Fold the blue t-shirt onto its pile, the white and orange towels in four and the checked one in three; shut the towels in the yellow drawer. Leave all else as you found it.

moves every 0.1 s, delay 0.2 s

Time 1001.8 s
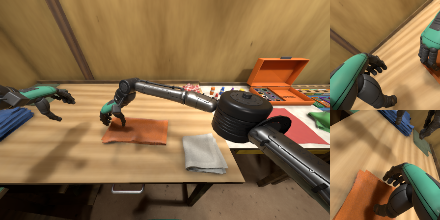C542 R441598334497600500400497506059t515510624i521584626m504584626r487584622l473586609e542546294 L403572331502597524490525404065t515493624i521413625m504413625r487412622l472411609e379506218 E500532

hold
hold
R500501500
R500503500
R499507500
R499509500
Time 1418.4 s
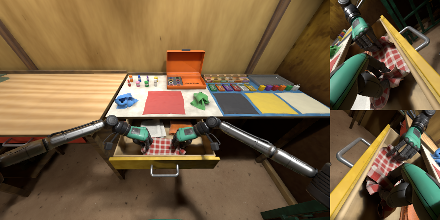C542 R518635326482598500402482500000t516544622i521559625m504559625r487553621l472555609e601577264 L475635328520598500402520500000t515455621i528448625m504445626r488452622l472450609e394566268 E500532

hold
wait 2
R500500500 L499500500
L499501500
R500502501 L500502500
R500503501 L500502500500500501500
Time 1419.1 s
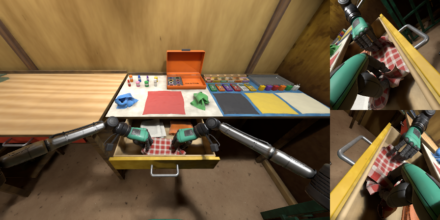C542 R518637326482598500402482500000t516544622i521559625m504559625r487553621l472555609e601578264 L475636328520598501402520500000t515455621i528448625m504445626r488452622l472450609e394567268 E500532

R500503501500499499500 L500503500
R501503501 L500503500500500501500
R501503501500500499500e500497503 L499504500500500502500
R501504501 L499504500
R501504501500500499500 L500503500500500501500
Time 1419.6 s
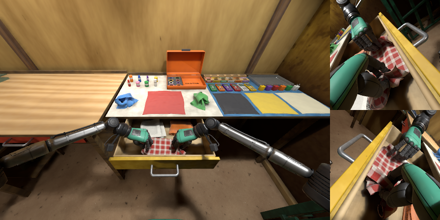C542 R519638326483599500401483500000t516544622i521559625m504559625r487553621l472555609e600578264 L475638328519598500402519499000t515455621i528448625m504445626r488452622l472450609e395567268 E500532

R500504501 L500503500500500501500
R501503501500500499500 L499503500
R501503501 L499504499500500501500
R500502501
L500501500500500501500
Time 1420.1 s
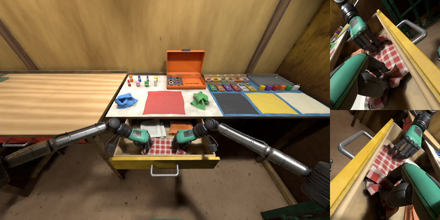C542 R519640327485599500401485500000t516544622i521559625m504559625r487553621l472555609e599578265 L474640328516599500401516499000t515455621i528448625m504445626r488452622l472450609e396567269 E500532

R500500500
hold
L500500500
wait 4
R500500500
L500501500
L500502500
R500501500 L500502500
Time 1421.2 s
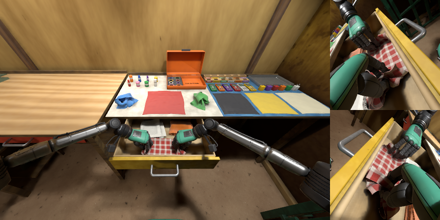C542 R519641327485599500401485500000t516544622i521559625m504559625r487553621l472555609e599578266 L474640328515599500401515499000t515455621i528448625m504445626r488452622l472450609e396568269 E500532

hold
L500502500
hold
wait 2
R502501500500500499500t503525487i499483493l500501500 L499502500500500498500t504477488i491514493r500499499
R503502500t501512495i499490497m500495498r500503500l500504500 L497502500500500497500t502489496i492508497m500505497r499496500l500496500
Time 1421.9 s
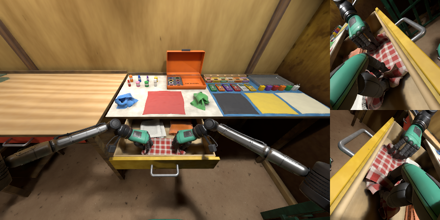C542 R519641327485599500401485500000t516544622i521559625m504559625r487553621l472555609e599578266 L474641328515599501401515499000t515455621i528448625m504445626r488452622l472450609e396568269 E500532

R503502500500500498500t499496500i499498499m500499499r500506500l500507500 L497502500500500500500t501505502i495499499m500499499r500494499l500492500
R503502500500500497500t499490502i499501500m500501500r500507500 L498502500500500503500t503510503i499498499m500498499r500493500l500493500
R503502500500500496500t499486502i500504500m500504500r500507500l500507500 L498502500499500504500t504515503i499494499m501495499r500493500l500493500e500494505
R504501500500500496500t499489502i500503500m500503500r500503500l500503500 L497502500499500504500t504511503i499496500m501498500r500494500l500495500
R504502500t499486501i500507500m500506500r500505500l500506500 L497502500500500503500t503514502i499493500m501494500r500492500l500493500
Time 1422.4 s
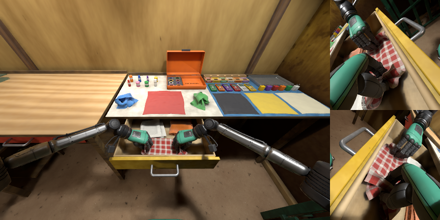C542 R520642327488599500401488500007t516538623i521560625m504560625r487559621l472561609e599578266 L474641328515599501401515499001t513459623i521443625m504443625r488446621l472443609e396568269 E500532

R503502500500500498500i500504500r500503500l500503500 L497502499500500503500t502514502i499494500m500495500l500494500
R504502500500500498500t499485501i500507500m501508500r500506500l500506500 L497503499t501516501i500495500r500494500l500494500
R504502500500500498500t499487501i500503500m500503500 L497503500500500502500t501514501i501498500
R504502501t500485500i500504500m500503500r500505500l500505500 L496503500500500502500t500515501i501498500m500498500r500496500l500496500
R503502501500500499500t500486500i500503500m500502500r500505500l500505500 L496503499500501502500t500515501i500497500m500496500r500495500l500496500
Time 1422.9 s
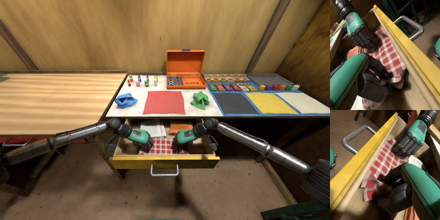C542 R522641327492600500400492500027t515526624i521568625m504568625r487566621l472568609e600577267 L473641328511599500401511499020t517470624i520435625m504435625r488436621l472434609e396566270 E500532

R504502500500500499500t500487500i500504500m500504500r500505500l500505500 Lt499513501l500496500
R504502500500500499500t500490500i500504500m500505500r500505500l500505500 L497503500499500501500t499513500i500496500m500496500r500495500l500496500
R503502500t500492500i500504500m500504500r500504500l500504500 L496504500r500497500l500497500
R503502500500500499500t500493500i500506500m500506500r500505500l500505500 L496504500500500501500t499510500i500496500m500496500r500496500l500496500
R503502500i500506500m500505500 L496503500500500501500t499507501
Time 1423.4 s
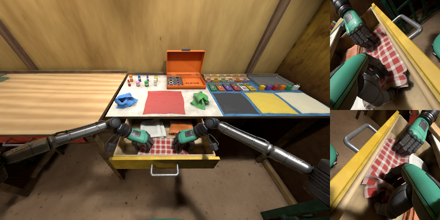C542 R523641327494600500400494500046t515512624i521573625m504574625r487574621l472576609e600576266 L471641328508600500400508500036t516482624i521431625m504431625r488430621l472428609e395565270 E500532

R503502500t500495500i500508500m500507500r500505500l500505500 L496503500500500501500t499508501i500496500m500496500r500496500l500496500
R503501500t500498500m500506500 Lt499506501
R503501500500500499500t501496501i500507500m500507500r500505500l500504500 L497503499t499507500i500496500m500496500r500496500l500496500
R503501500t501498501i500505500m500506500l500503500 L496503499t500506500
R503501500t501496500i500507499m500507500r500505500l500504500 L496503500500500500500t500507500i500496500m500496500r500496500l500496500
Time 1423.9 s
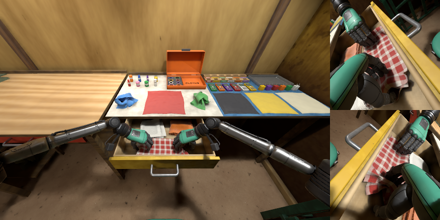C542 R525641327495600500400495500060t515507624i521582625m504582625r487580621l472582609e601576266 L470641328506600500400506500045t515486624i521426625m504426625r488425621l472423609e395564270 E500532

R503502500t500498500i500505500l500504500 L496503500500500501500
R503502500t500496500i500506500m500505500r500505500l500505500 L496503500t500507500i500496500m500496500r500496500l500496500
R504501500i500501500
R504501500i500498500 L497503500t501505501
Ri500496500m500499500
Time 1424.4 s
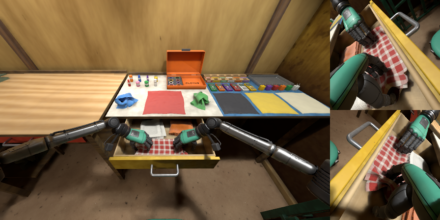C542 R526641327496600500400496500072t515504624i521592625m504591625r487587622l472589609e601575266 L469641328505600501400505500053t514489624i521421625m504421625r488420621l472418609e395564270 E500532

Ri500496501m500498501 Lt501504501
Rt500501500i500496501m500497501 Lt501504500
Ri500496501m500497501 Lt501502500i500501500r500502500l500501500
Rt500502500i500496500m500496500 Lt501496500i500503500m500501500r500506500l500506500
R501502501500500499500t500502500i500496500 Lt501490499i500505500m500503500
Rt500503500i500496500m500496500 Lt501491499r500505500l500505500
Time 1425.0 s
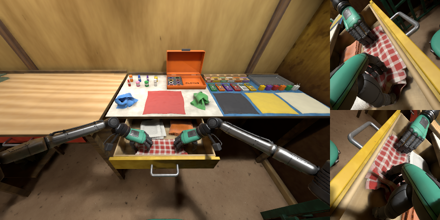C542 R527641327496600500400496500072t515503624i521589626m504591626r487588621l472590609e602575265 L468641328505600501400505500054t515488625i521420625m504419625r488419621l472417609e394564270 E500532

Lt500494500i500503500m500503500r500504500l500503500
Rt499503500m500497500 Lt500497500i500503500m500503500r500504500l500504500
Lt500499500r500504500l500504500
Lm500502500r500503500l500504500
Lm500502500r500503500
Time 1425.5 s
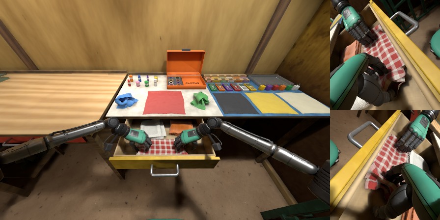C542 R527641327496600501400496500067t515506624i521586626m504588625r487588621l472590609e602575266 L468641328505600501400505500041t515481624i521425625m504424625r488427621l472425609e394564270 E500532

R500501500i500499500 Lt500500501
R500500500 Ll500501500
R500498500m501498500
R499495500t501500500i500500499 Li500501500m500501500r500501500l500502500
R499491501m500499500
R498489501t500499500i500501500m500501500 Lt500499500r500501500
R498488500 Li500501500m500501500r500501500
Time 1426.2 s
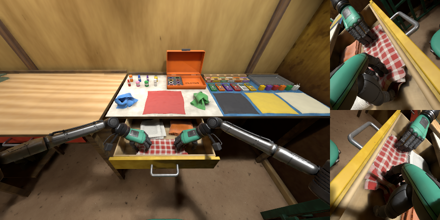C542 R527641327497600500400497500064t515507624i521586625m505586625r487588621l472590609e602575265 L468641328505600500400505500040t515481625i521427625m504426625r488431621l472429609e394564270 E500532

R498488500i500501501m500502500
R499487500 Ll500501500
R500488501 Lr500501500
R499488501
R499488500
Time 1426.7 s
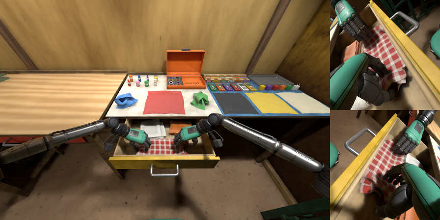C542 R526634327497600501400497500066t515506624i521587626m504588625r487588621l472590609e603573266 L468641328505600500400505500038t515481624i521428625m504427625r488432621l472430609e394564270 E500532

R499488500
R499489500
R499490500e502493502
R500492501
R500495501
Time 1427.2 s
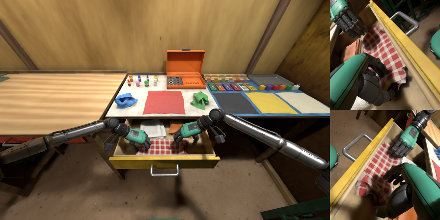C542 R526628327497600500400497500067t515506624i521587626m504588625r487588621l472590609e604571266 L468641328505600501400505500038t515481624i521428625m504427625r488433621l472431609e394564270 E500532

hold
hold
hold
L499503499r500499500l500499500
L498503499i500499500m500499500r500496500l500496500
R500500500 L497503500499500500500t500501500i500497500m500497500r500492500l500492500
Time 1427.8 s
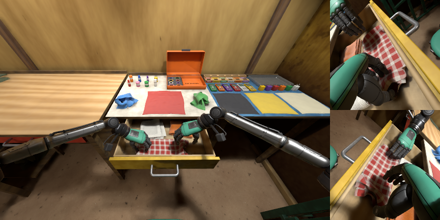C542 R526626327497600500400497500067t515506624i521587626m504588625r487588621l472590609e605569267 L468641329505600500400505500038t515481624i521428625m504427625r488433621l472431609e394564270 E500532

L496503500t500502500i500496500r500492500l500492500
L495502499500500500500t500504500r500494500
L494502499500500501500
L494502500t500505500
L494501500t500505500
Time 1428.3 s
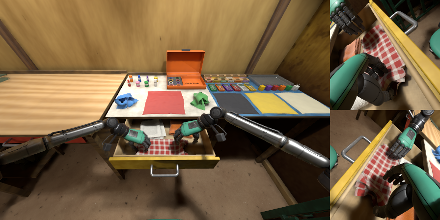C542 R526626327497600500400497500067t515506624i521587626m504588625r487588621l472590609e605569267 L466641328504600500400504500040t515479624i521424625m504425625r488424621l472422609e394564269 E500532

L494501500500500501500t500506501
L495500499
L495500499500500502500t500504501m500499501
L495500500500500504500
L496499501500500505500
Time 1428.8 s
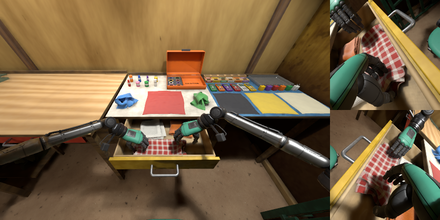C542 R526626327497600500400497500067t515506624i521587626m504588625r487588621l472590609e605569267 L464641328502600500400502500045t515484625i521424625m504425625r488424621l472422609e393563269 E500532

L496499500500500506500t500498500i500501501
L496500500500500506500t500495499i500501500m500501499r500504500l500504500
L496500500500500507500t501490499i500504500m500503499r500506500l500505500
L496500500500500507500t500499500i500501500m500501500r500499500l500499500
L496500499500500507500t500501500r500497500
